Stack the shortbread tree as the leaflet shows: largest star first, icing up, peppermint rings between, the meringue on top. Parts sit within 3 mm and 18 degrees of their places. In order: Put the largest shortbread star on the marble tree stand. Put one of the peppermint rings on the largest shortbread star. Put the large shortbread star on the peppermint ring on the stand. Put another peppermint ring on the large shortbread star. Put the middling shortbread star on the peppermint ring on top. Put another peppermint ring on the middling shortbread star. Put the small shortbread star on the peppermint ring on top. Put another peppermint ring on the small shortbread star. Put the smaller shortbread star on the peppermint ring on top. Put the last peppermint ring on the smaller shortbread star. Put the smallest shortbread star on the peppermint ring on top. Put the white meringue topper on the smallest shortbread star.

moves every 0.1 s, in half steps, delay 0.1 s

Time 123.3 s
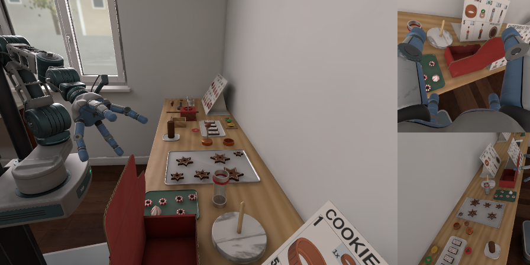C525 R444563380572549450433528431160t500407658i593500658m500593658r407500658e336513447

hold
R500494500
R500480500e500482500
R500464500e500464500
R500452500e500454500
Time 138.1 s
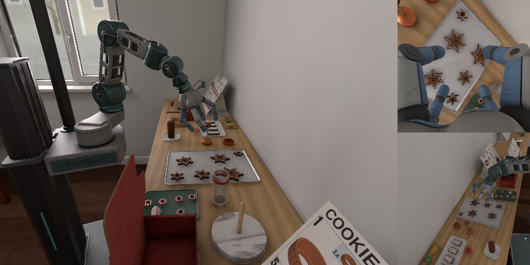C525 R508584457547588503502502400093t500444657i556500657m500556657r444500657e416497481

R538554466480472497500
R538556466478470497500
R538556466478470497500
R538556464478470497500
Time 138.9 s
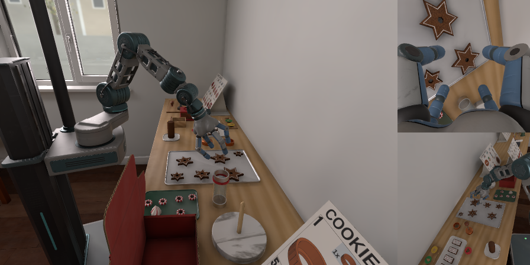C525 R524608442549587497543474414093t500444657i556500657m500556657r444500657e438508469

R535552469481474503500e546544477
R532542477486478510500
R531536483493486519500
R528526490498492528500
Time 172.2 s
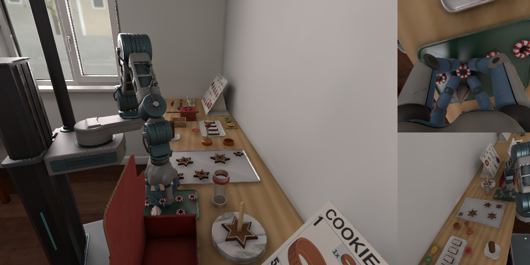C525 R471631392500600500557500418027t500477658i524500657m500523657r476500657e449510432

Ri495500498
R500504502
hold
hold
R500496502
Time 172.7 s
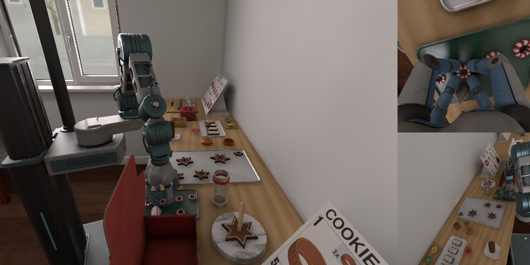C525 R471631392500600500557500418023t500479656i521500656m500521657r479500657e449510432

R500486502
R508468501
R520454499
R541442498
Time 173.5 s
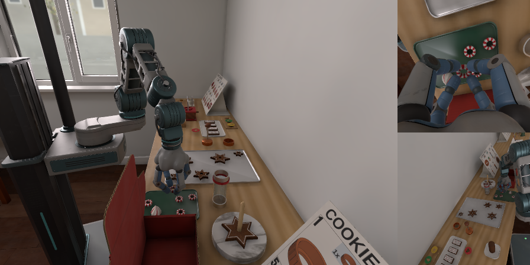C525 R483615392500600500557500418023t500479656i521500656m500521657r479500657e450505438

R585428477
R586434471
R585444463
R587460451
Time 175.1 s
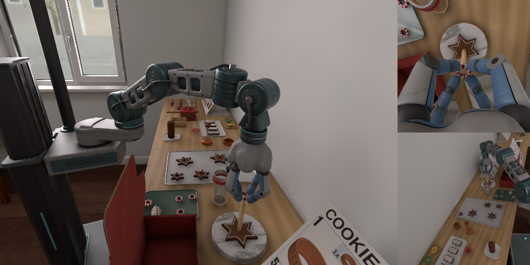C525 R533594359500600500557500418023t500479656i521500656m500521657r479500657e478529405

hold
R500506502
R500514502
R502522500
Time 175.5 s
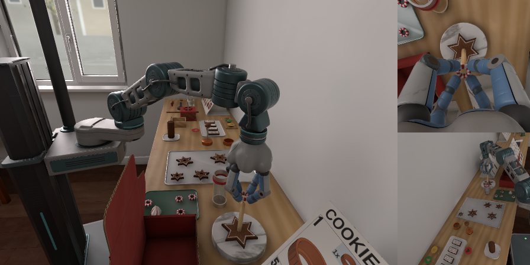C525 R533594359500600500557500418023t500479656i521500656m500521657r479500657e478529405

R500528500e503514505
R500534500
R500540502
R500554500
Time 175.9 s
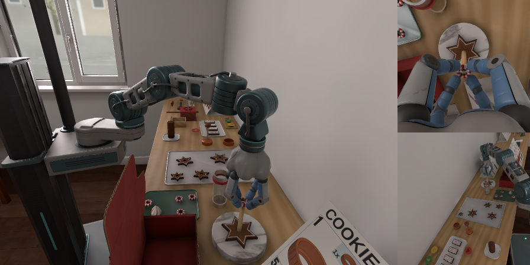C525 R533600359500600500557500418023t500479656i521500656m500521657r479500657e478531406

R500566500
R500570500
R500570502
R500560500
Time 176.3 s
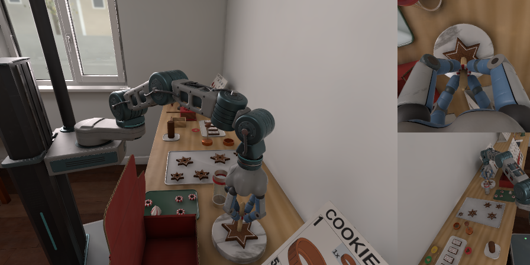C525 R533613359500600500557501418023t500479656i521500656m500521657r479500657e480535405

R500548500
R500530500
R500516500
R500506500
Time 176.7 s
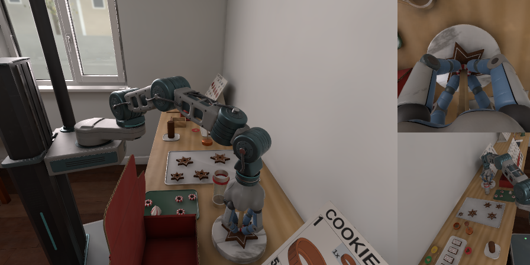C525 R533623359500600500557500418023t500479656i521500656m500521657r479500657e481539405

hold
hold
Rt500502500i498499499r503499499
Rt500501500i499500500m500499500r501500500
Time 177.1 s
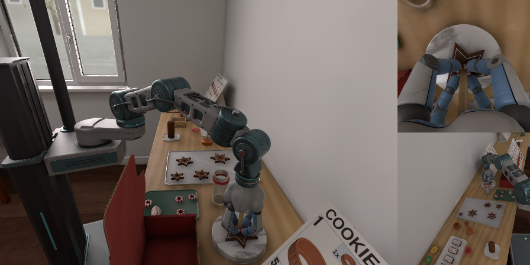C525 R533624359500600500557500418023t500479656i521500656m500521657r479500657e481539405

Rt500499500i501500500m500501500r499500500
Rt500497500i503500500m500503500r497500500
hold
Rm500502500
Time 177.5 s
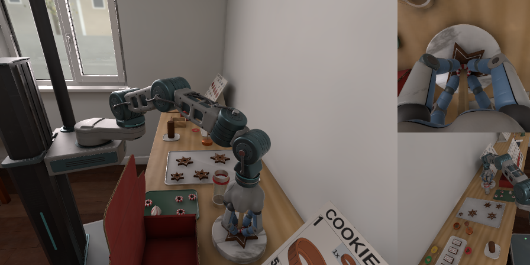C525 R533624359500600500557500418027t500477657i523500657m500523657r477500657e481539405

Rt500499500m500502500r498500500
Rt500499500i501500500
Rt500499500i502500500
Rt500499500i502500500m500501500
Ri501500501
hold
R500494500t500487500i512500500m500513500r487500500
R500482500t500475500i524500500m500525500r475500500
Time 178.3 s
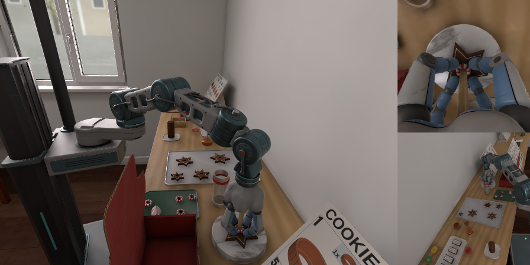C525 R533624359500600500557500418033t500474657i527500657m500526657r474500657e481539405

R500462500t500476500i524500500m500524500r476500500
R500438500r484500500
R500416500t500495500
R498400502
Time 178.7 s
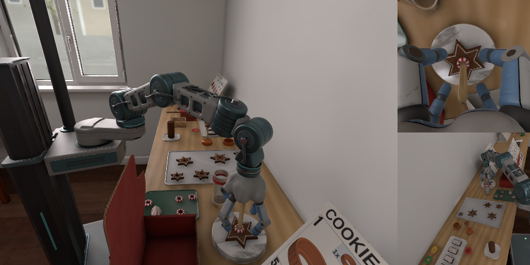C525 R533614359500600500557500418084t500448657i551500657m500551657r449500657e480536405

R498402512498500498500e485462520
R496414528497500493500e478454537
R493436554494498487500
R490458577489498480500
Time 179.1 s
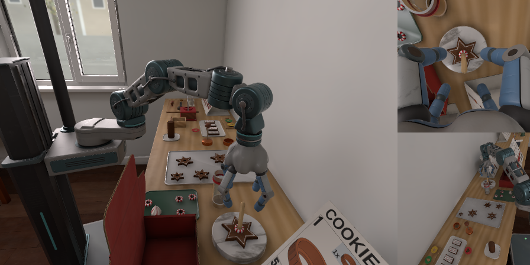C525 R533595363504600498557496418085t500448657i552500657m500552657r448500657e476527410

R486476599488498476500
R484486611488498472500
R484492611491498470500
R484494611493498470500
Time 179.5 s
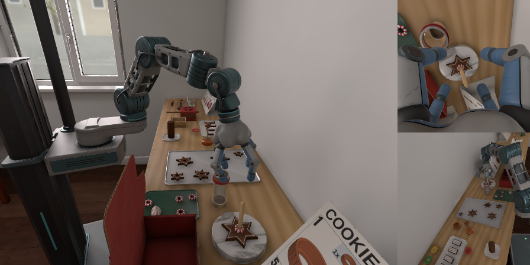C525 R531590383523597490556478420085t500448657i552500657m500552657r448500657e464512432

R484498611495498471500
R484504611498496471500
R485514607502496478500
R488526603505496485500
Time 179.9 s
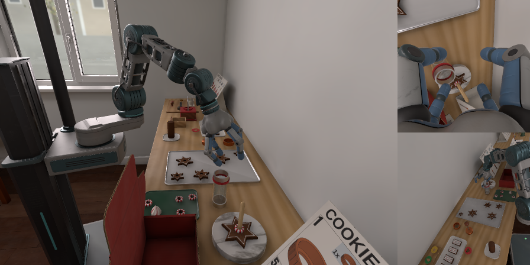C525 R528590406543589487551464422086t500448657i552500657m500552657r448500657e450502453

R488538601508496491500
R488546599509496497500
R488550597508496499500
R490552598510496500500e498512528
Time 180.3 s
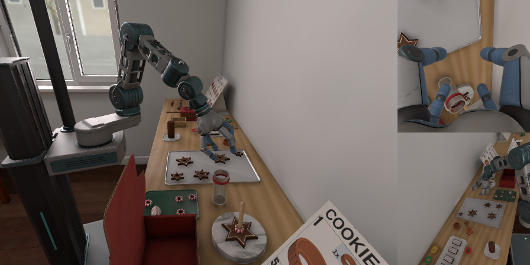C525 R526598427549587492551464422086t500448657i552500657m500552657r448500657e444500462

R488552597510496500500
R488552597510494502500
R489550595510494502500
R491550594510496502500
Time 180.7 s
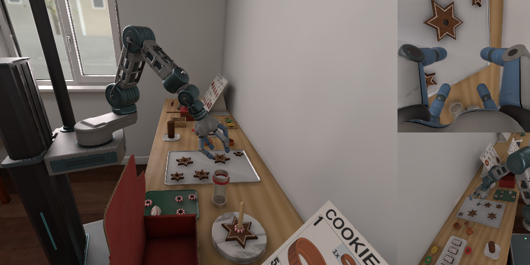C525 R524609448549587500554470421086t500448657i552500657m500552657r448500657e444503468

R493544582507498507500
R500540565504498515500
R509532542502498523500
R517524523499498530500
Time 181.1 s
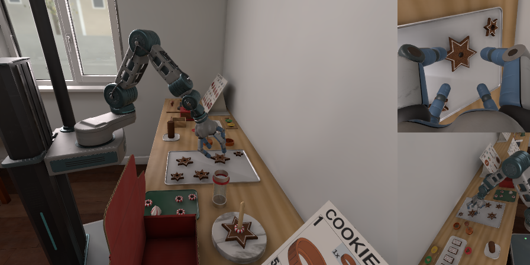C525 R524618464542591505557477421086t500448657i552500657m500552657r448500657e448505473

R520518511497498534500
R523516506494500538500
R522516501494500536500
R522516501495500534500
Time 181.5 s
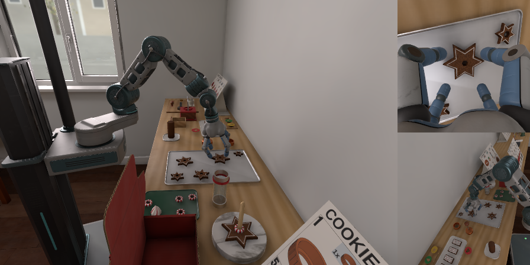C525 R527623467518598502561490421086t500448657i552500657m500552657r448500657e459511474

R516514501496500528500
R512508502497500518500
R506504501498500510500
hold
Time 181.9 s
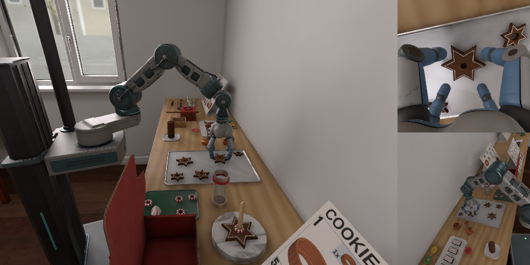C525 R530625467501600500562499422086t500448657i552500657m500552657r448500657e470517474

hold
hold
hold
R500506500
R500512502
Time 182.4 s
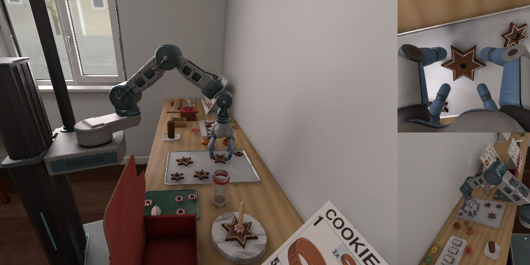C525 R530625467500600500562500422086t500448657i552500657m500552657r448500657e471518474

R500518502
R500522502
R500522500
R500518500
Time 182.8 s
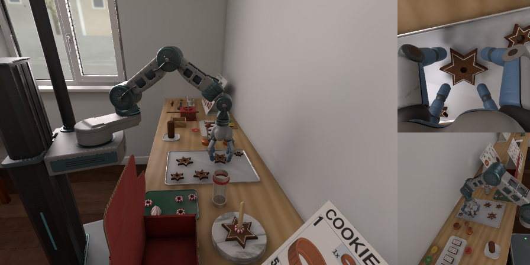C525 R530629467500600500562500422086t500448657i552500657m500552657r448500657e473520474

R500512500
R500508500
R500504500
hold
Rt500506500i494500500m500494500r506500500
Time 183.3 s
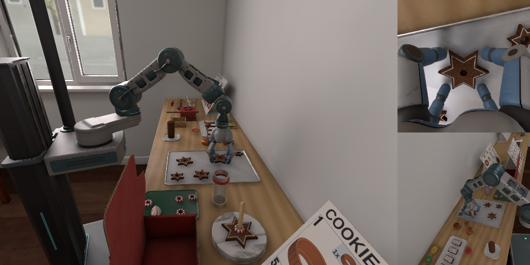C525 R530631467500600500562500422086t500448657i552500657m500552657r448500657e474521473

Rt500512500i488500500m500488500r512500500
Rt500512500i488500500m500488500
Rt500511500i489500500m500489500r512500500
Rt500501499i497500499m500498499r502500499
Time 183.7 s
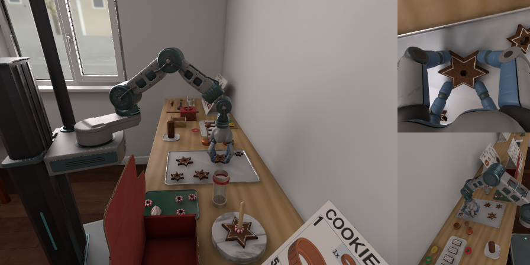C525 R530631467500600500562500422068t500457658i544500658m500544658r456500658e474521474

R500506498m500498499r502500499
hold
Ri497500499
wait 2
R500498498
R498492498
